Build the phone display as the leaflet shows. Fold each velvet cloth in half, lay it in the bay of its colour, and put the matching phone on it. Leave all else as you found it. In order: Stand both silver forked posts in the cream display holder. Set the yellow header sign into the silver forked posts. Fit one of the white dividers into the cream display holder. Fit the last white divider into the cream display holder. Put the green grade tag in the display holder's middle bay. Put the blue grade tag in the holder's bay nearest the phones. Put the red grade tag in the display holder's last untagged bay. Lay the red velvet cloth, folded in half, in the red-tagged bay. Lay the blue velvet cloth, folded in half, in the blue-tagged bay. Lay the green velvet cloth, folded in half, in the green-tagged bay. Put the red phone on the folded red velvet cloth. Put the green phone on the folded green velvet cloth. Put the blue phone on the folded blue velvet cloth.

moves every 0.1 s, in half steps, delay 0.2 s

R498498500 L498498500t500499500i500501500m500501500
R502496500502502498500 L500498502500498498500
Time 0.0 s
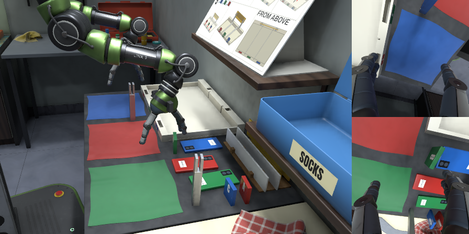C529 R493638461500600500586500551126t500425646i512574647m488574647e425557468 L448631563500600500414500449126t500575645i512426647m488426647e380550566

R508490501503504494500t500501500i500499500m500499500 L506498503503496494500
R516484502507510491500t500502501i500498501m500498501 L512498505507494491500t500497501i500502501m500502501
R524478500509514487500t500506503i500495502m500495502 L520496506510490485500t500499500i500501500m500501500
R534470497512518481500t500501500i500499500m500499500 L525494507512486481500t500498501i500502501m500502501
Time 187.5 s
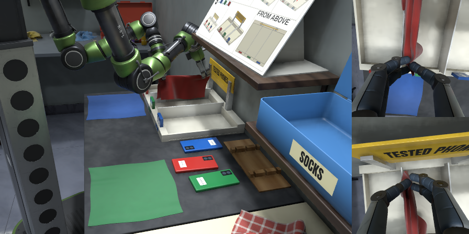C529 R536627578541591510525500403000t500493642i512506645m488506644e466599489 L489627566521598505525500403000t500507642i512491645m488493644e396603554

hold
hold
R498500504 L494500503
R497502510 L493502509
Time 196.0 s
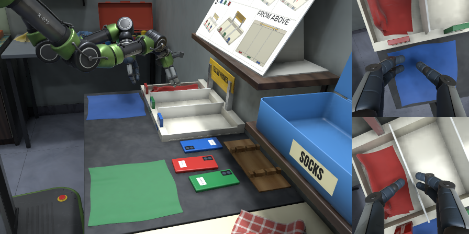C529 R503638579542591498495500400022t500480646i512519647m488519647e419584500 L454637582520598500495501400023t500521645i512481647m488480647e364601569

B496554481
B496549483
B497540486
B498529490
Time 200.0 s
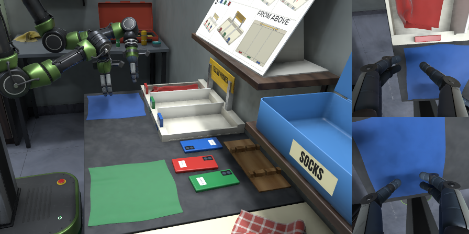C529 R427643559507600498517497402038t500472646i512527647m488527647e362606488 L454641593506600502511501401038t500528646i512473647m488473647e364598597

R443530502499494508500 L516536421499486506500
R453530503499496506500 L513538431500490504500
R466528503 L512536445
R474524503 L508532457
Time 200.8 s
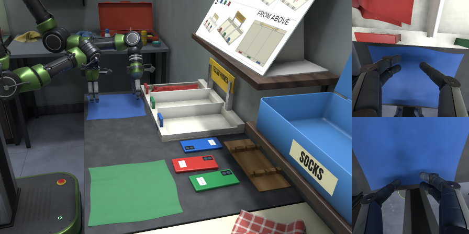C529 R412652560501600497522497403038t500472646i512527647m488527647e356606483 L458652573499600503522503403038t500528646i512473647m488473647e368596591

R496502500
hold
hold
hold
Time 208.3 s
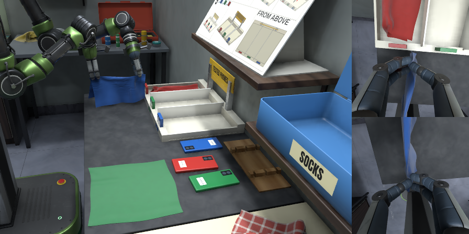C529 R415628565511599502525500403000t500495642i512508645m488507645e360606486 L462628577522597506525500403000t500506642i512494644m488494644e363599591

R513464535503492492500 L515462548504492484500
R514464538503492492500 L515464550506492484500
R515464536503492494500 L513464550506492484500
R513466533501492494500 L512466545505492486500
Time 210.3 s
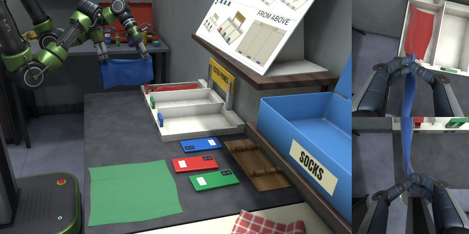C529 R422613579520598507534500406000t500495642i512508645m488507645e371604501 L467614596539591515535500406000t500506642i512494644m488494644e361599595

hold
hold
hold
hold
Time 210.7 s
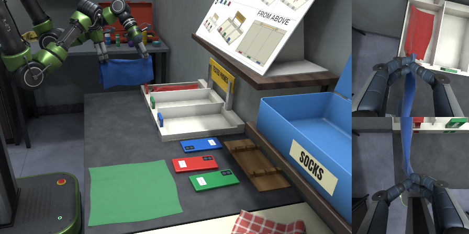C529 R422613579520598507534500406000t500495642i512508645m488507645e371604501 L467614596539591515535500406000t500506642i512494644m488494644e361599595

hold
hold
B501493499
B502479496
B504464493
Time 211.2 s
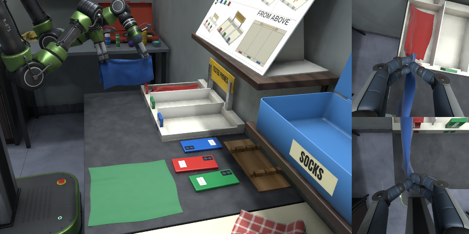C529 R422613579520598507534500406000t500495642i512508645m488507645e371604501 L467614596539591515535500406000t500506642i512494644m488494644e361599595

B505453491
B506446489
B506446489
B505451490
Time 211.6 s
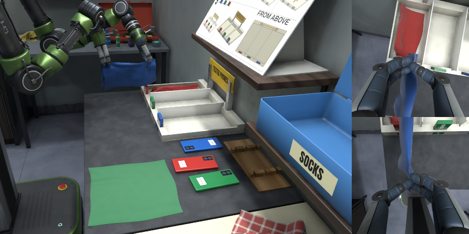C529 R427613565520598506533499406000t500495642i512508645m488507645e375604487 L473614581539591514533500406000t500506642i512494644m488494644e368599581

B504462492
B502476495
B502491498
B507499499
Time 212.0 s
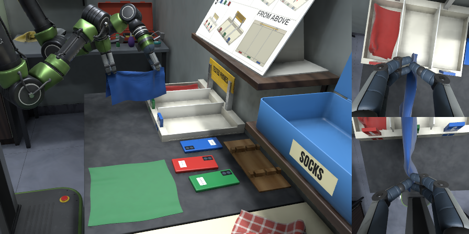C529 R437613540520598506530500405000t500495642i512508645m488507645e382604465 L483614554539591513531501405000t500506642i512494644m488494644e377599560

B517501497
L508502503500500498500 B529499495
B539498494
B546498493
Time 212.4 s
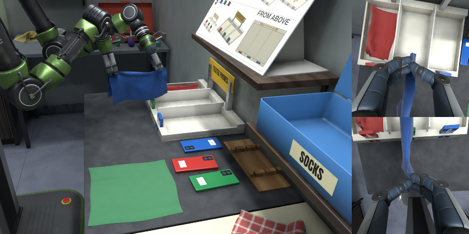C529 R440613539521598506529499404000t500495642i512508645m488507645e386604464 L486613554540591512530500405000t500506642i512494644m488494644e382599559

B551498492
B552497492
R494498501 B550498492
L498494500 B545498493
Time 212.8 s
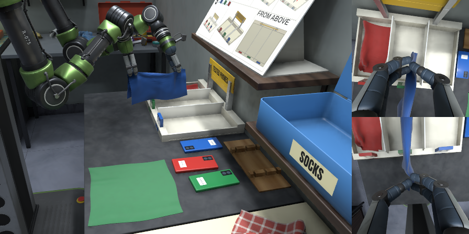C529 R461614540520598505527500404000t500495642i512508645m488507645e404604466 L508614553540591512528500404000t500506642i512494644m488494644e402599561

B538499494
B528499495
B518499497
hold
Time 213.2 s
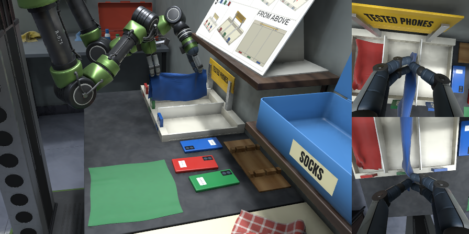C529 R482614541520598505525500403000t500495642i512508645m488507645e423604469 L529614554540591511526500403000t500506642i512494644m488494644e423600564

hold
R494498499 L494496499500500500500 B500500500
hold
L506502501
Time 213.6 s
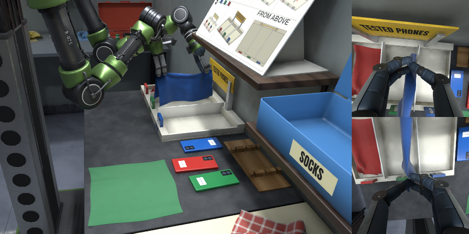C529 R486613541520598505524500403000t500495642i512508645m488507645e428604469 L533614553540591511525500403000t500506642i512494644m488494644e428600564

hold
hold
hold
hold
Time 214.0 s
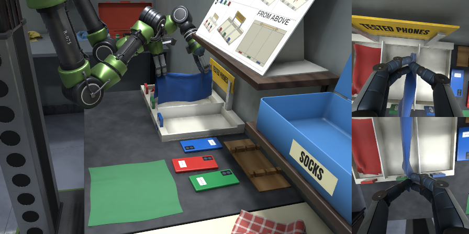C529 R487614542520598505524500403000t500495642i512508645m488507645e428604469 L533614554539591510525500403000t500506642i512494644m488494644e428599564

hold
hold
hold
hold
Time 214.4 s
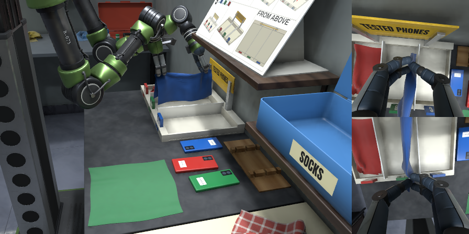C529 R487613541520598505524500403000t500495642i512508645m488507645e428604469 L533614553540591511525500403000t500506642i512494644m488494644e428599564

hold
hold
hold
hold
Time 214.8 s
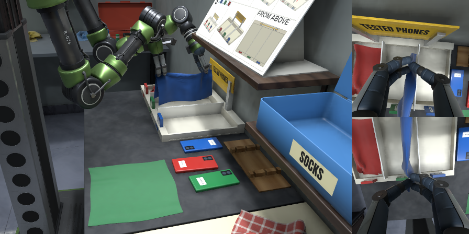C529 R487613541520598505524500403000t500495642i512508645m488507645e428604469 L533614554540591511525500403000t500506642i512494644m488494644e428599564

hold
hold
hold
hold
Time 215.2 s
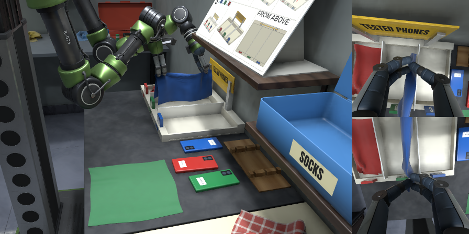C529 R487613541520598505524500403000t500495642i512508645m488507645e428604469 L533614554540591511525500403000t500506642i512494644m488494644e428599564

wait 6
R500502498 L504502500
R504508498 L506506499
R508514499 L510514499
R510522499 L514520499
R514528499 L518526500
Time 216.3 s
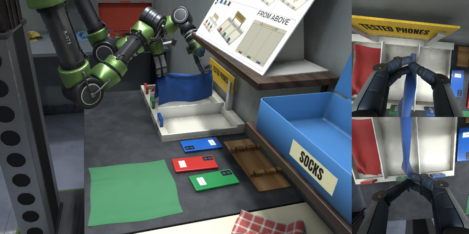C529 R487614541520598505525500403000t500495642i512508645m488507645e428604469 L534615554540591510525500403000t500506642i512494644m488494644e428599564

R518534498 L522530498
R520536498 L524534498
R520538498 L524536498
R522538498 L524536498
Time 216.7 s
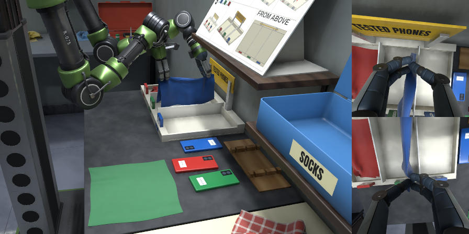C529 R490619541520598505524500403000t500495642i512508645m488507645e428604468 L537620553539591511525500403000t500506642i512494644m488494644e429599564

R521536494 L524534496
R517532488 L521530488
R514528479 L520526480
R511522469 L517520470
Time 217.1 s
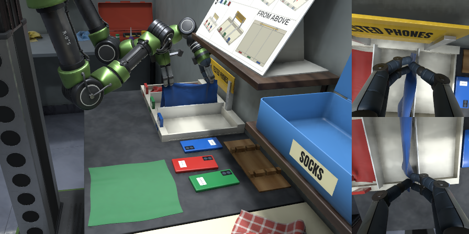C529 R494625541520598505524500403000t500495642i512508645m488507645e428604468 L541626553539591510525500403000t500506642i512494644m488494644e431598564

R510520463 L514516463
R508520461 L512516461
R508520461 L510518461
R506524462 L510522463
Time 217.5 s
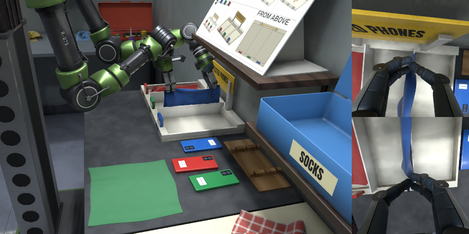C529 R497629536520598505525500403000t500495642i512508645m488507645e427604466 L543630548539591511525500403000t500506642i512494644m488494644e432598563

R506526462 L510526465
R506528464 L510528465
R506530464 L509528467
R505532466 L509528467
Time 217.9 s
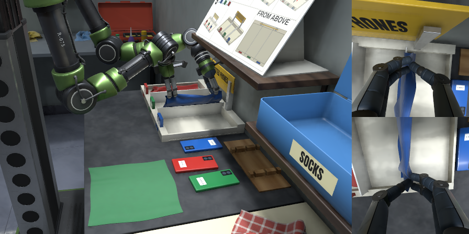C529 R498633530520598505525500403000t500495642i512508645m488507645e425605463 L545634542539591511525500403000t500506642i512494644m488494644e433597561

R505534468 L509530469
R503536470 L509532471
R503536472 L507534473
R503538472 L507534475
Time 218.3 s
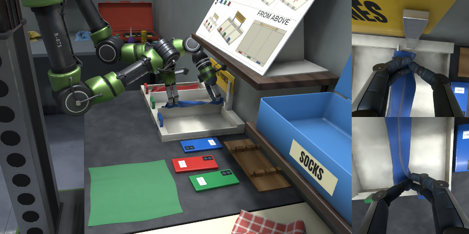C529 R500638525520598505525500403000t500495642i512508645m488507645e422605460 L546639537539591511525501403000t500506642i512494644m488494644e434597559

R503538474 L509534475
R503538472 L507534473
R503536472 L509534473
R503536472 L507534473
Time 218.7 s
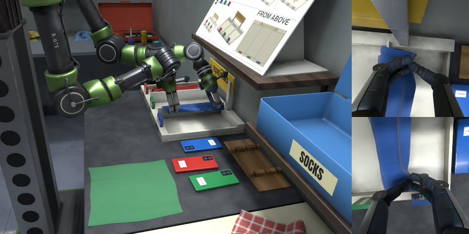C529 R501644520520598505525500403000t500495642i512508645m488507645e420606458 L547645533539591511525501403000t500506642i512494644m488494644e435596558

R505536470 L509534473
R505534470 L509530471
R505532466 L509528469
R506526464 L510524465
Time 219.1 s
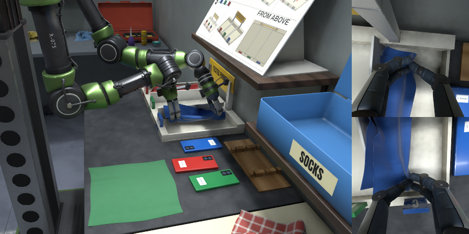C529 R502650516520598505525500403000t500495642i512508645m488507645e418606457 L548651528539591511525501403000t500506642i512494644m488494644e436596556

R506522462 L510518463
R506516462 L510510463
R504510464 L510506465
R503504468 L509502469
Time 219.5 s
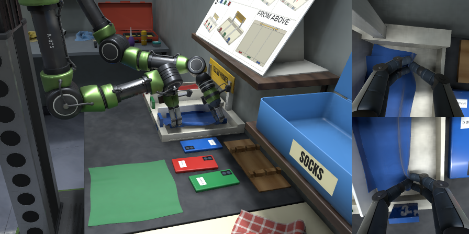C529 R503654510520598505525500403000t500495642i512508645m488507645e417606456 L549656522540591511525501403000t500506642i512494644m488494644e439594553

R503502474 L509500473
R502500480 L506498480
R502500484 L505500486
hold
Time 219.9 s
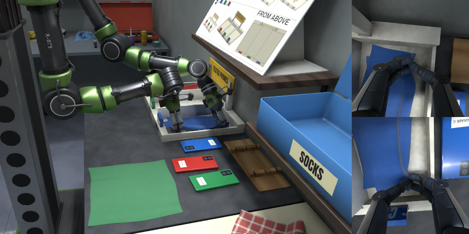C529 R504655505520598505525500403000t500495642i512508645m488507645e416606456 L551656517540591511525501403000t500506642i512494644m488494644e441592551

L502498496
hold
hold
Rm500488495 Lm500512495
Rt500507496i500492496m500493497 L502496500t500493496i500506497m500507497
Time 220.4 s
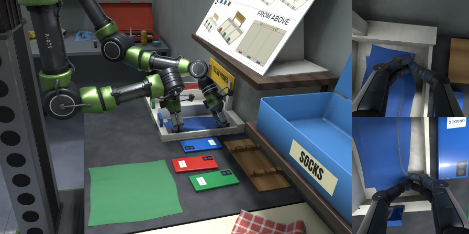C529 R505655503520598505525500403000t500495642i512508645m488507645e416606456 L551656516540591511525500403000t500506642i512494644m488494644e442592550

R496498500t500495501i500502500m500503500 Lt500504501i500496500m500496500
Rt500487503i500509501m500510502 Lt500512503i500489502m500489502
Rt500486504i500511502m500511502 Lt500513504i500488502m500488503
L498498500
Rt500496501i500504501 Lt500504501m500496501
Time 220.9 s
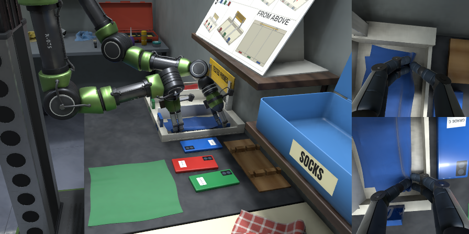C529 R504655503520598505525500403003t500490643i512510645m488510645e416606456 L551656516540591511525500403003t500510643i512491645m488490644e442591550

Ri500501500
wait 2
Rm500503501
L498496500
Rm500504501
hold
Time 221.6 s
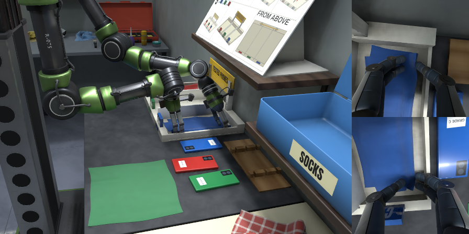C529 R504655503520598505525500403019t500481646i512518647m488517646e416606456 L551656516540591511525500403020t500519645i512482646m488482647e442591550

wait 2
R500496498m500505501 L498494500
R500490498 L498488498
R500480496 L498480498
R498472498 L498472498
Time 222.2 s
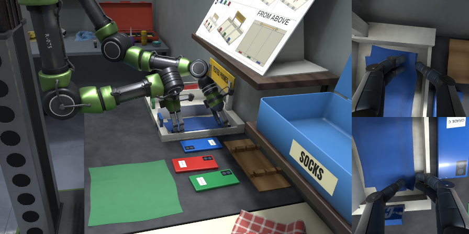C529 R504655503520598505525500403020t500481646i512518647m488517646e416606456 L551656516540591511525500403020t500519645i512482646m488482647e442592550

R498462502m500501500 L494464501
R495456508m500498500 L489456505
R494452516 L483452512
R494452523 L478452520
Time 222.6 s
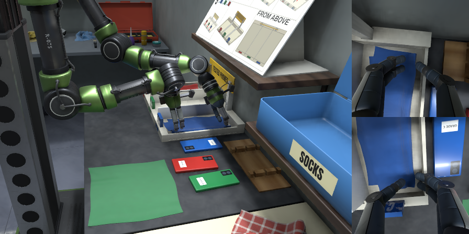C529 R505650503520598505525500403021t500481646i512518647m488521647e416606456 L551651515540591511525500403020t500519645i512482646m488482647e442592550

R491458529m500498500 L476456524
R491464529 L478464524
R492476521 L484476519
hold
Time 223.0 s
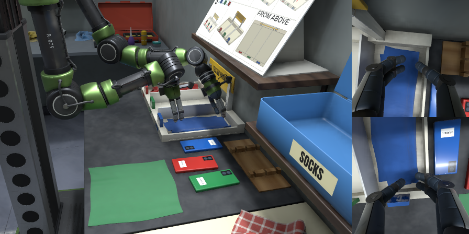C529 R504643507520598505525500403020t500481646i512518647m488518647e417606456 L548644518540591510525500403020t500519645i512482646m488482647e438594552

hold
hold
hold
R498506504 L496506504
R497516508 L495514508
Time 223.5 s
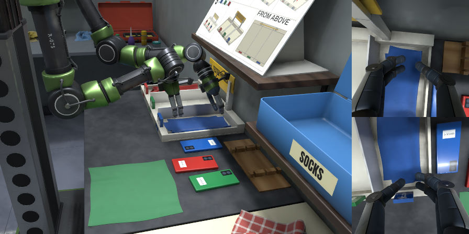C529 R503641509520598505525500403020t500481646i512518647m488518647e418606457 L547641520540591511525500403020t500519645i512482646m488482647e436595553

R499528514 L495526514
R498536518 L496534520
R498542518 L496540522
R496544518 L496542522
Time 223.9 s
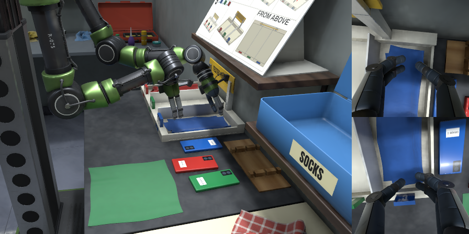C529 R503644510520598505525500403020t500481646i512518647m488518647e418606457 L546644521540591511525500403020t500519645i512482646m488482647e436596553

R497542514 L496540516
R497538510 L497536512
R498534504 L497530506
R498528502 L498526502
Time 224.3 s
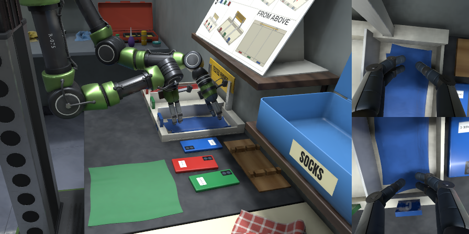C529 R503651513520598505525500403020t500481646i512518647m488518647e418606457 L546651525540591511525500403020t500519645i512482646m488482647e435596555

R498520500 L498518500
R498516500 L498514500
L498506500
hold
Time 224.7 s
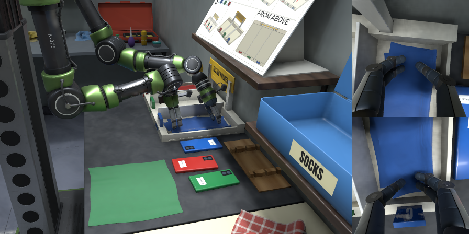C529 R503656513520598505525500403020t500481646i512518647m488518647e418606457 L546656525540591511525500403020t500519645i512482646m488482647e435596555

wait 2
R500500504m500500499 L500500500
R499500506 L502500500
R501500508m500501499 L504500500
R501500508m500501500 L504498500
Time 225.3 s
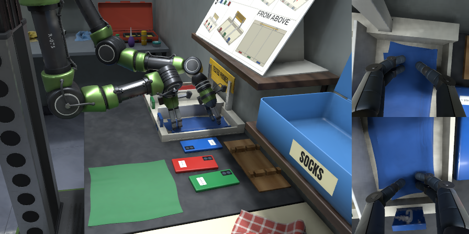C529 R503657513520598505525500403020t500481646i512518647m488518647e418606457 L546657525540591511525500403020t500519645i512482646m488482647e435596555

R501498508 L506498499
R499498508 L506498499
R499498508 L506498499
R501498508 L504500500
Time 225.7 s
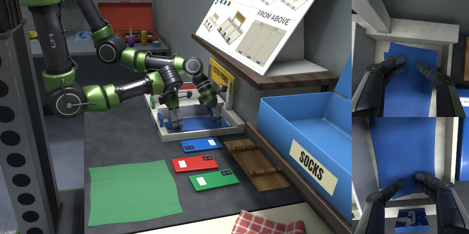C529 R503657514520598505525500403020t500481646i512518647m488518646e419606457 L547657525540591511525500403020t500519645i512482646m488482647e436596555

L502500500
hold
hold
R498500500
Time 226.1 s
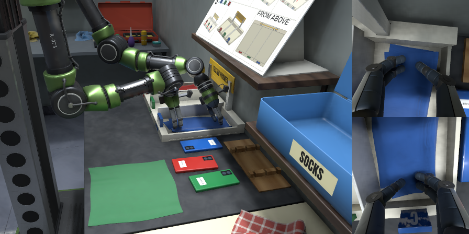C529 R504657516520598505525500403020t500481646i512518647m488518646e419606458 L548657525540591511525500403020t500519645i512482646m488482647e437595554

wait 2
R500498502 L500498500
R499498506 L502498500
R501498508 L504498500
R501498508 L506498499
R501498508 L506498499
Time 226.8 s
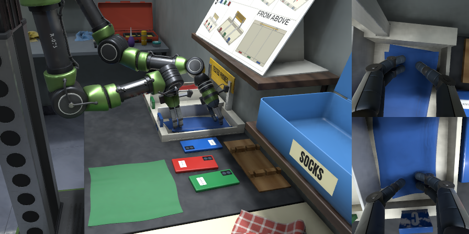C529 R504657516520598505525500403020t500481646i512518647m488518646e420606458 L548657525540591511525500403020t500519645i512482646m488482647e438595554

R499498508 L506500499
R499498506
R500500504 L502498500
hold
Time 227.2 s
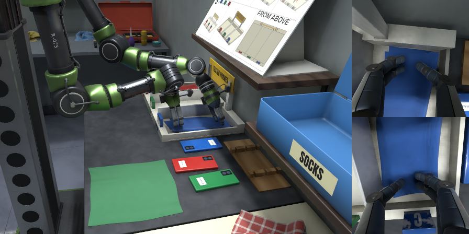C529 R504657518520598505525500403020t500481646i512518647m488518646e420606458 L550657524540591511525500403020t500519645i512482646m488482646e439594554

hold
R498498502 Lm500499500
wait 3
R498496500
R498492500
R494486497 Lm500501500
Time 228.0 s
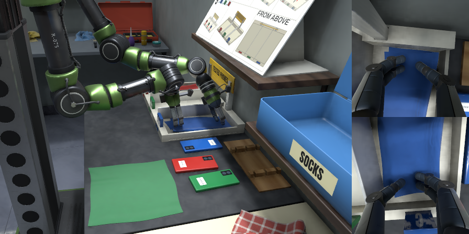C529 R504657518520598505525500403020t500481646i512518647m488518646e421605458 L550657525540591511525500403020t500519645i512482646m488482646e439594554

R490484495
R485484492
R481488490
R481492492
